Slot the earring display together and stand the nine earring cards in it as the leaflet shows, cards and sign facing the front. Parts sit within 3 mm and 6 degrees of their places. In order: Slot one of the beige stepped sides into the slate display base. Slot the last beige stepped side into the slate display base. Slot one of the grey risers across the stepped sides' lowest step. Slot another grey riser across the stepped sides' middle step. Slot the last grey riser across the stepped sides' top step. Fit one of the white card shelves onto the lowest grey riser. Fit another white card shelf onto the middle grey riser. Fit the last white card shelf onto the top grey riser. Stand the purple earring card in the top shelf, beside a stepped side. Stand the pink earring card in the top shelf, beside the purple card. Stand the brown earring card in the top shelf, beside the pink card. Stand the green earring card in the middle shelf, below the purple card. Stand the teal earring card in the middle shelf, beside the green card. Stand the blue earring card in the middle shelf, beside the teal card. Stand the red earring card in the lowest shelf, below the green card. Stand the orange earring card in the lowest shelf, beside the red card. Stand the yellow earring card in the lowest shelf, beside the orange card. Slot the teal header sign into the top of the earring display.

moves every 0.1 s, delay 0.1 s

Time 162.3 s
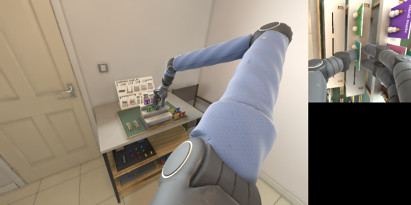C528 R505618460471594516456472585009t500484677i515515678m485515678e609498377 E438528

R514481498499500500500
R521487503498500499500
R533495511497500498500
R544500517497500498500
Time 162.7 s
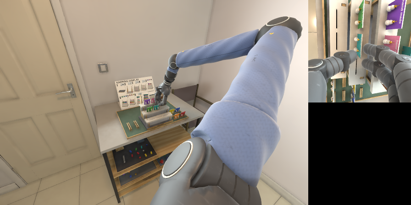C528 R511612461472595515456473585009t500484677i515515678m485515678e611495373 E438528

R548506521497500498500
R547510523497500498500
R544516525497500498500
R541520527498500498500
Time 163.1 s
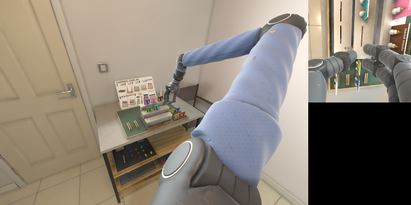C528 R531614470474596510455479587009t500484677i515515678m485515678e611493372 E438528

R538524528498500498500e486513521
R536526529497500497500
R532528529497500497500
R529529528498500498500
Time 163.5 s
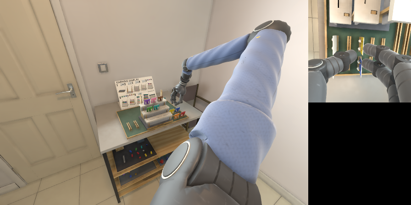C528 R547625483476597505454484587009t500484677i515515678m485515678e606498379 E438528

R521525521499501498500
R513518513499501498500
R506508505
hold
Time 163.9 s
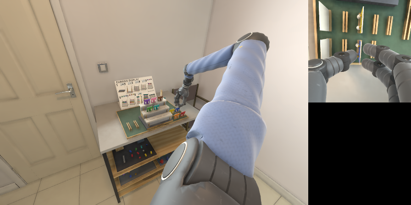C528 R557637492478598501454489588009t500484677i515515678m485515678e600506387 E438528

hold
hold
hold
hold
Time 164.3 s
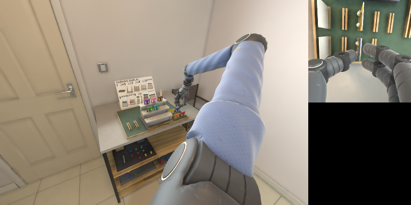C528 R558637493479598502454488588009t500484677i515515678m485515678e600507388 E438528

R499499499
hold
hold
hold
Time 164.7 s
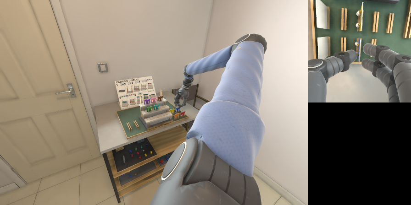C528 R557638493479598502454489588009t500484677i515515678m485515678e600507388 E438528

R499505499
R497512499
R496514498
R497511499
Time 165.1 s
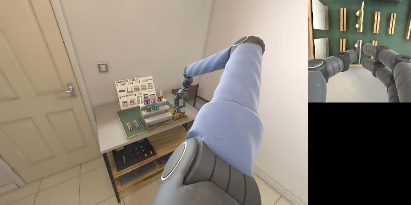C528 R556641493479598502454489588009t500484677i515515678m485515678e600509389 E438528

R499505499
hold
hold
Rt500505500i500496500m500496500
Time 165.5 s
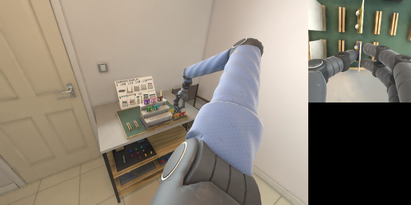C528 R556644493479598502454489588009t500484677i515515678m485515678e600511390 E438528

Ri500495500
Rt500506500i500495500m500496500
Rt500505500i500495500m500495500
Ri500495500m500495500
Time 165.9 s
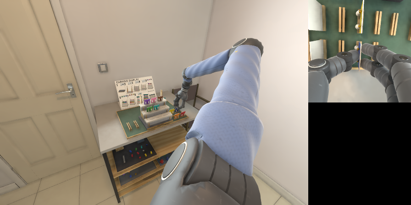C528 R556644493479598502454488588000t500489677i515511678m485511678e600511390 E438528

Rt500505497i500496498m500497498
Rt500516492i500488494m500490495
Rt500525485i500481490m500482490
Rt500527484i500479489m500480490
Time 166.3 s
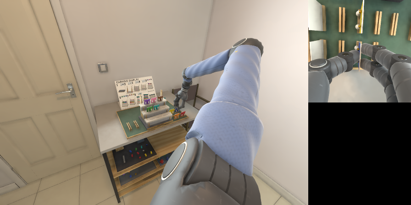C528 R556644493479598502454488588000t500491676i515509678m485509677e600511390 E438528

Rm500480490
Rt500526485
R501497498
hold
R501497498
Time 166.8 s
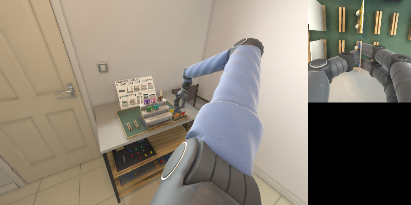C528 R556644493479598502454488588000t500491676i515509677m485509677e600510390 E438528

hold
hold
hold
R500493498
R500486497
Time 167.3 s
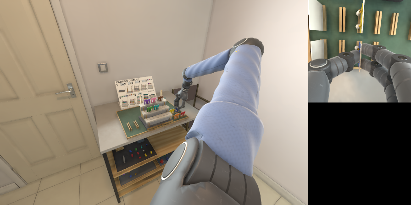C528 R556644493479598502454488588000t500492676i515509677m485509677e600510390 E438528

R500478493501499500500
R498471489502498500500
R492464481503498499500
R485459475504498499500e508473479
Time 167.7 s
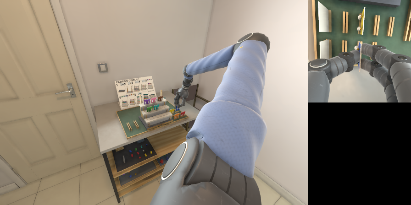C528 R555636490479598503453487587000t500491676i515509677m485509677e602505386 E438528

R479458473505497499500
R473460474505497499500
R468465474504497499500
R464470474504497499500
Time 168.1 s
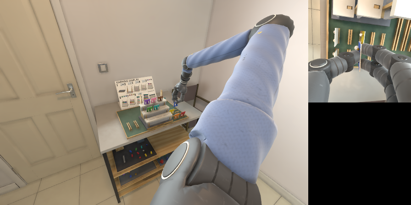C528 R547619480481598510450481584000t500491676i515509677m485509677e606492375 E438528

R459481474505497499500
R457490474506496499500e497495499
R460497480505496499500
R466501489504497499500
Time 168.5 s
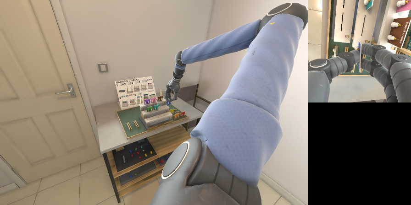C528 R530610469483597517445476580000t500491676i515509677m485509677e607486370 E438528

R479507495503498499500
R491509498
R498505499
hold
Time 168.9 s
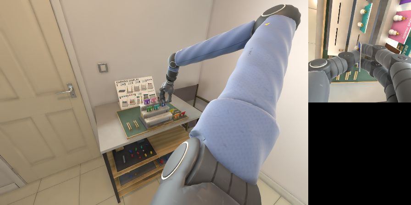C528 R520613467484596521442473577000t500491676i515509677m485509677e605487373 E438528

hold
R500500498
R499503499499501500500
hold
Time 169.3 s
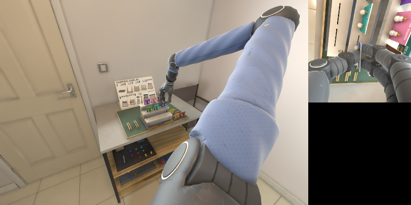C528 R520614467484596521442473577000t500491676i515509677m485509677e605488374 E438528

R499500499499500499500
R497499497498500498500
R496498496496500497500
R495498496495501497500
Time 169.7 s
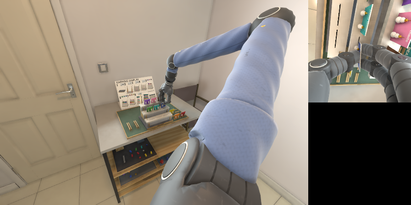C528 R519615466485597519442476578000t500491676i515509677m485509677e603488376 E438528

R495498496496503497500
R496499495497505498500
R497499495499507499500
R496500496502508501500
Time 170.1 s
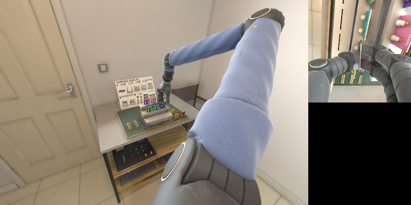C528 R517615465490599514445483582000t500492676i515509677m485509677e599488379 E438528

R496501496504507502500
R498501497503504502500
R499501498501502501500
hold
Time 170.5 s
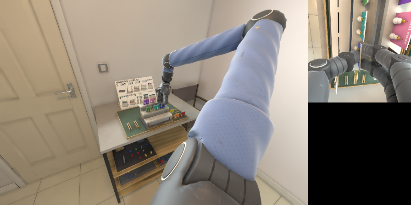C528 R516615464490598518453479586000t500492676i515509677m485509677e600490379 E438528

hold
R500497499
R501494500500498500500
R504494502501495501500
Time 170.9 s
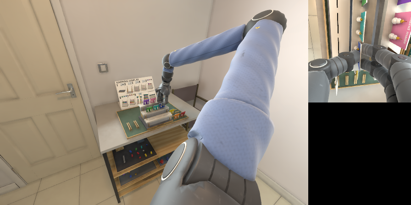C528 R516615464490598518454479586000t500492676i515509677m485509677e600490379 E438528

R508496503503493502500
R511497503503491502500
R510497503503492502500
R505498502502495501500
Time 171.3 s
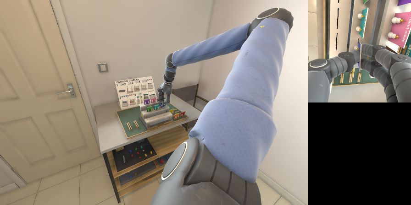C528 R519614466486597519446476581000t500492676i515509677m485509677e603489375 E438528

hold
hold
hold
hold
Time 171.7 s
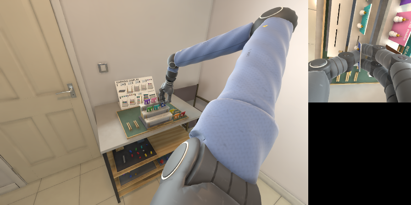C528 R520614467484597520443474578000t500492676i515509677m485509677e604488374 E438528

hold
hold
R500501499501500501500t500525486i500479489m500480490
R499503499
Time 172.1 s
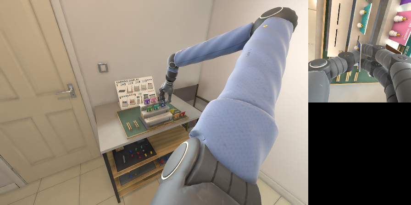C528 R520614467484597520443474578000t500492676i515509677m485509677e604488374 E438528

R499502499500500500500
R499501499499500499500
R498499498498500498500
R496499496496500497500
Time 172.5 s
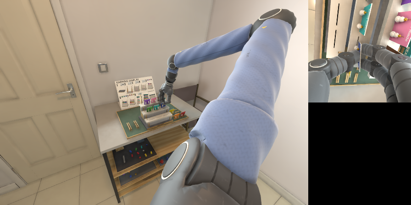C528 R519615467484597520443474578000t500491676i515509677m485509677e604489375 E438528

R495499496496501497500
R495499496496503497500
R496499495497505498500
R496499494498506499500
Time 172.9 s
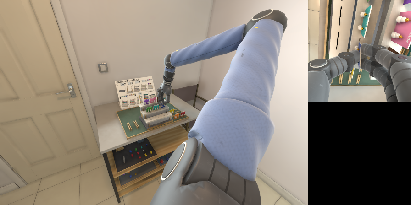C528 R518615466488598515443481580000t500491676i515509677m485509677e600489379 E438528

R496500494501508501500
R496500496504508502500
R498499498503505502500
hold
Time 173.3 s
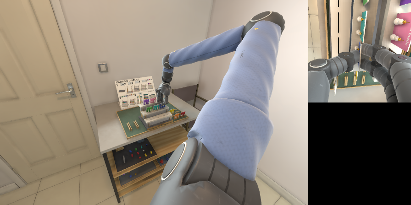C528 R516616464490598518453480586000t500491676i515509677m485509677e601490379 E438528

hold
R502499500499499504500
R504500501499499508500e513507494
R506501502499499510500
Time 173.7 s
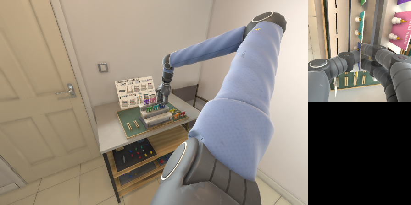C528 R516616465487598518454478586000t500491676i515509677m485509677e602491378 E438528

R507501503500499510500
R507502505500499509500
R506502504500499506500
R504501502501500503500
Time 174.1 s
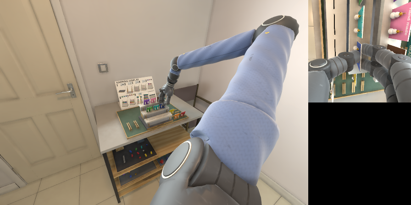C528 R518617466474595516456473586000t500491676i515509677m485509677e609495374 E438528

hold
hold
hold
Rt500513494i500489495m500490496
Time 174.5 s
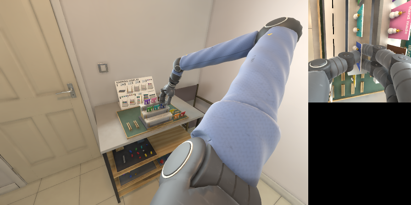C528 R519618467471594517457472586000t500492676i515509677m485509677e611495373 E438528

Rt500499500i500499500m500499500
Rt500498500i500501500m500501500
Rt500497500i500502500m500503500
Rt500497499i500504499m500504499
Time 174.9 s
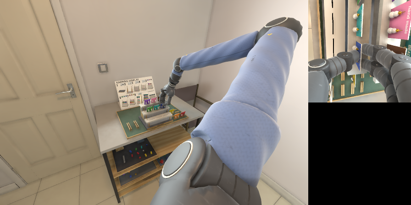C528 R519618467471594517457472586000t500489676i515511678m485510678e611495373 E438528

Rt500498500
Rt500498500i500502500m500501500
Rt500497501m500501501
Ri500501501m500501501
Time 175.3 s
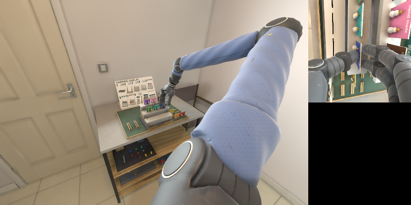C528 R519618467471594517457472586005t500486676i515514677m485514677e611495373 E438528

hold
Rm500501500
Rt500499500
hold
R501494498
R504485497
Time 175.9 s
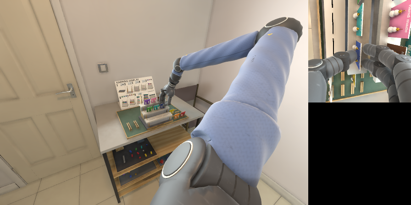C528 R519618467471594517457472586009t500484676i515515678m485515678e611495373 E438528

R510481497499500500500
R517483498498500499500
R527491502497499499500
R540500506496499498500
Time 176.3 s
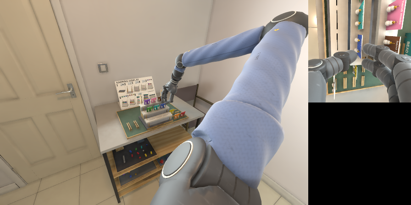C528 R524611467472595515457473586009t500484676i515515678m485515678e612492370 E438528

R547509508496500498500
R547518508497500498500
R546525507497500498500
R543529507497500497500
